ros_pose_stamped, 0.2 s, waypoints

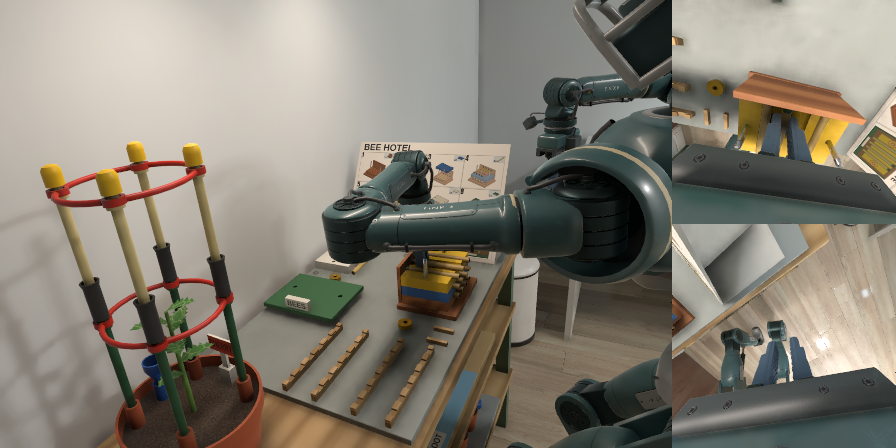R 329 -228 194, 0 1 -100, 3 -100 -1, 18. L 418 143 105, -8 -4 -100, 38 -93 0, 10. Base. Camera -202 807 566, 75 -54 -37, -61 -78 -11
right_pose: {position: {x: 0.3286, y: -0.2280, z: 0.1940}, orientation: {x: -1.000, y: -0.014, z: 0.002, w: 0.005}}
right_gripper: {position: 0.0175}
left_pose: {position: {x: 0.4179, y: 0.1430, z: 0.1045}, orientation: {x: 0.980, y: 0.192, z: -0.044, w: 0.011}}
left_gripper: {position: 0.0104}
base: {forward: 0.0000, left: 0.0000, turn_left: 0.000}

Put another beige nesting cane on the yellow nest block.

right_pose: {position: {x: 0.3293, y: -0.2277, z: 0.1944}, orientation: {x: -1.000, y: -0.017, z: -0.003, w: 0.004}}
left_pose: {position: {x: 0.4207, y: 0.1433, z: 0.1045}, orientation: {x: 0.980, y: 0.195, z: -0.044, w: 0.012}}
left_gripper: {position: 0.0196}
base: {forward: 0.0000, left: -0.0002, turn_left: 0.000}
